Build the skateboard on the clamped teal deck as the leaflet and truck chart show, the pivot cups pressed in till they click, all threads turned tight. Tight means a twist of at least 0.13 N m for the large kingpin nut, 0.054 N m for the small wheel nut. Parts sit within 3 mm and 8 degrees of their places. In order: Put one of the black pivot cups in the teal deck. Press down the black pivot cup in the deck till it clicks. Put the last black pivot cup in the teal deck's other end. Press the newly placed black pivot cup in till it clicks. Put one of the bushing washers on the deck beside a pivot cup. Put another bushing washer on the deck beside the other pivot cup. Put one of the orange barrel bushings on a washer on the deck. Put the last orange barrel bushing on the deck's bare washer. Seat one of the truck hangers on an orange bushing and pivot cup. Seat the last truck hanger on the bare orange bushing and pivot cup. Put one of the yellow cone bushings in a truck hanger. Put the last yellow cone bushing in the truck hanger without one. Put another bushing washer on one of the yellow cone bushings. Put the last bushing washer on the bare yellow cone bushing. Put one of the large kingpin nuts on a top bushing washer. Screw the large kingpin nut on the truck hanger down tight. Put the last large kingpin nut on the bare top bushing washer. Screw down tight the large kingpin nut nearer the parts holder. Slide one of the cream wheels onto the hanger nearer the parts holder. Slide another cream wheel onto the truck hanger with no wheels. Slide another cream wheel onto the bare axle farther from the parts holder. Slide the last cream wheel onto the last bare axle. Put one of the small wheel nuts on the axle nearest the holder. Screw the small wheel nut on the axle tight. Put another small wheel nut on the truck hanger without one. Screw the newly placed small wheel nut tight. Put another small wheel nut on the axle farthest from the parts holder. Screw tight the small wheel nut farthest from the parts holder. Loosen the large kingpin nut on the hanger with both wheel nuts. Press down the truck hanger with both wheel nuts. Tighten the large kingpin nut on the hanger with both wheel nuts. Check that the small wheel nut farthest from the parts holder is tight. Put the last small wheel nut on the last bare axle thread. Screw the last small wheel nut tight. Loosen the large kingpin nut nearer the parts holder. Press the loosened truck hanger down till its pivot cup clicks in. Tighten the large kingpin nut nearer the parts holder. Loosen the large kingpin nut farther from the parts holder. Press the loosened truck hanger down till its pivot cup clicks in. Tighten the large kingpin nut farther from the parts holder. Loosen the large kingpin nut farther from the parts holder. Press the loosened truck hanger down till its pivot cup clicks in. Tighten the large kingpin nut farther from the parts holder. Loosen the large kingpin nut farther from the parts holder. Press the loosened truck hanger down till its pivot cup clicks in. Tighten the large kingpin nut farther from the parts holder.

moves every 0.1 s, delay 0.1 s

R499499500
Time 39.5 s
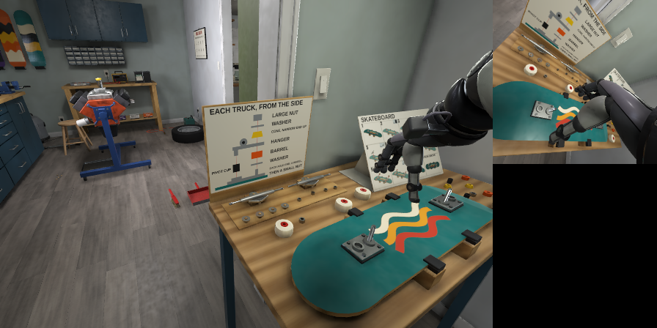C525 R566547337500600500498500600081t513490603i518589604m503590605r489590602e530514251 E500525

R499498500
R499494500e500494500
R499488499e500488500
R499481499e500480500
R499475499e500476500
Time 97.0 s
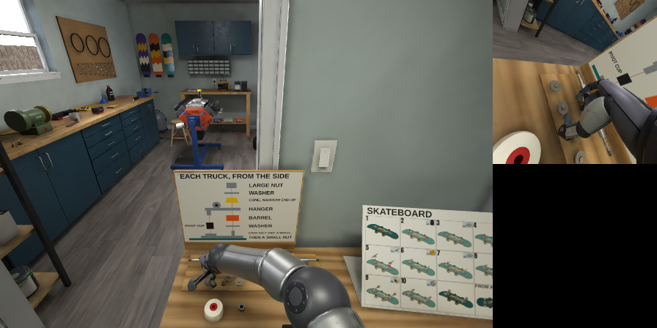C525 R470656371500600500448500586024t513515591i513565592m506536562r491534555e526576301 E500525

R496524505
R498519502
R499511500
hold
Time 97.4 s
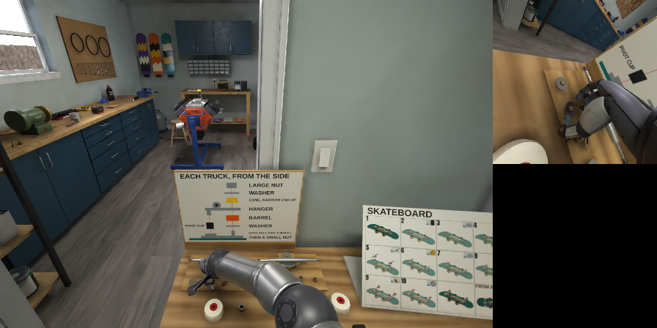C525 R469663373500600500448500586024t513515591i513565592m506536562r491534555e523586300 E500525

hold
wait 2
Rt501505500i501495500
R500499500
Rt500504500i500495500
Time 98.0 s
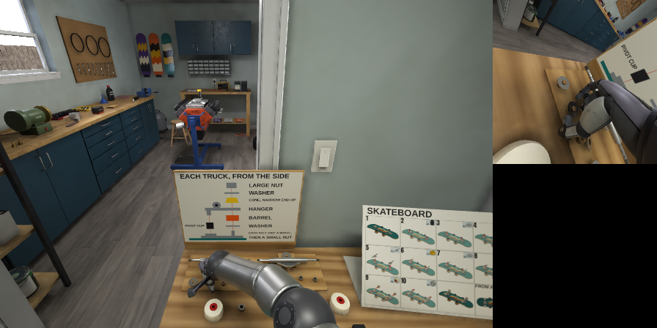C525 R468664373500600500448500586023t514515591i513564592m506536562r491534555e522587300 E500525

Rt500502500i500495500
R500499499i501495500
Rt500502500i501495500
Rt501503500i501495500
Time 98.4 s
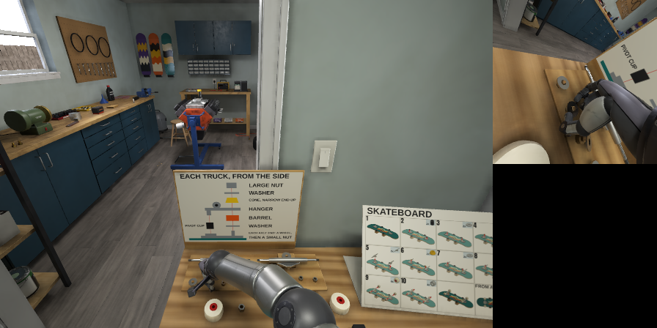C525 R468664373500600500448500586015t514519591i514557592m506536562r491534555e522587300 E500525

Rt500504500i500495500
Rt500502500i500499500
Rt500502498i500497498
Rt500504498i501495497m500500498r500500497
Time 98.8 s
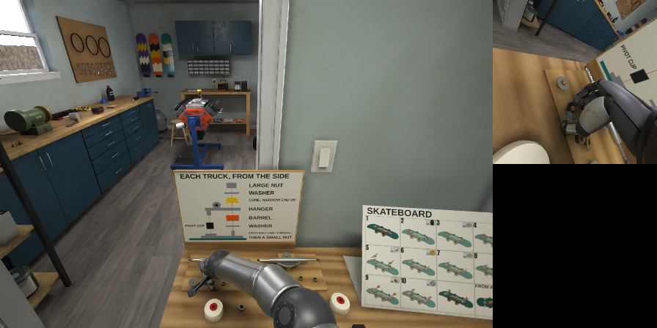C525 R468664373500600500448500586012t514521591i515554593m506536562r491534555e522587300 E500525

Rt500505498i501494497m500500497
R500496499
R500491499t500503498i501495498m500500497r500500498
R500485499t500501499i501497499m500500497r500500498
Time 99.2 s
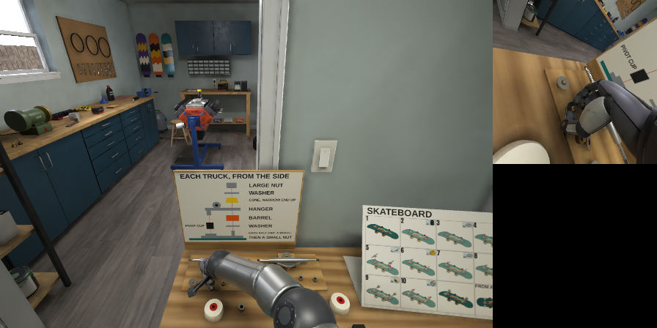C525 R469664373500600500448500586012t514521591i515554592m506536560r491534553e522587300 E500525

R500479499r500500498
R500480499r500501498
R500486499r500501499
hold
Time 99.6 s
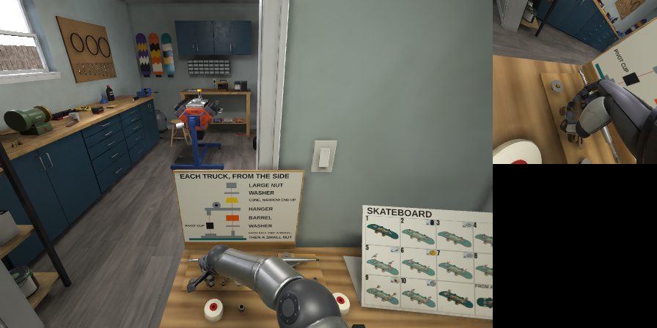C525 R469658373500600500448500586012t514521591i515554592m506536557r491534550e523582301 E500525

hold
hold
R505492491500495500500
R510485480500488500500
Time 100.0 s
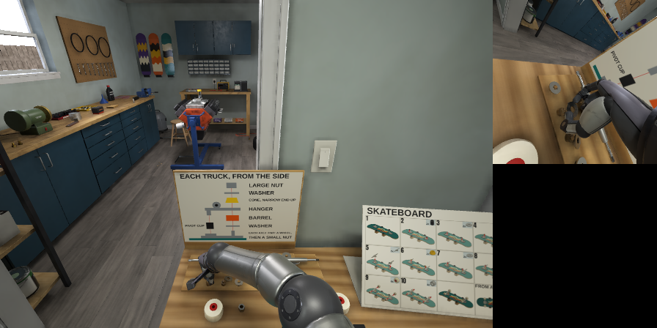C525 R469657373500600500448500586012t514521591i515554592m506536557r491535550e524581301 E500525

R519479466500478500500
R525477453500471500500e562468502
R528476445500465500500t500502498i500496498
R529475442500463501500t500503498m500501499
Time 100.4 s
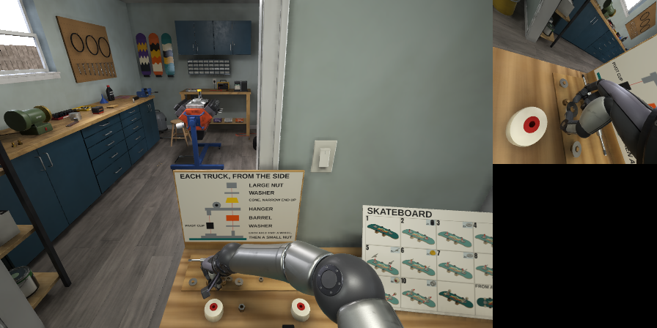C525 R475651362500600500429500571012t514521591i515554592m506536557r491535550e536570302 E500525

R529474441500461501500i500495498m500501498r500500499
R530474442500461501500t500504498i501494497r500501498
R530474442499461500500i501493497m500500498
R530475442499461500500m500500498r500501498
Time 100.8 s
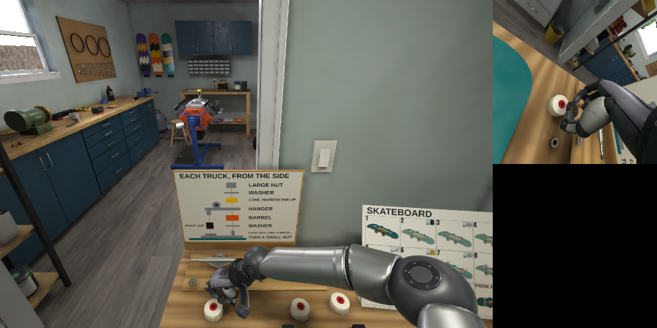C525 R485643343499600501406499535012t514522591i514555592m506537555r491536549e560568299 E500525

R530476441499461500500
R530476441499461501500
R530477442499462500500e538509477
R530479444499463500500e531507479
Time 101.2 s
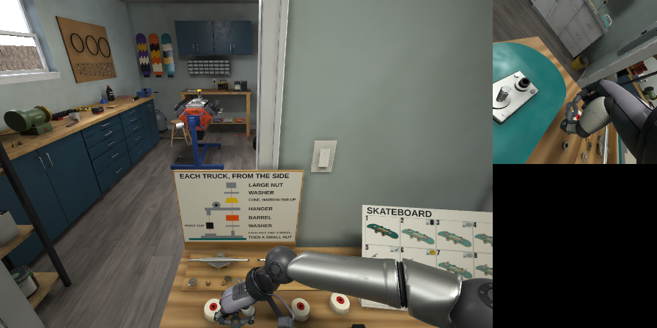C525 R496635325499600500400499492012t514522591i514555592m506537553r491536547e577570292 E500525

R527485450499467500500
R522493458499471500500
R515506470499479500500
R509516480499486500500
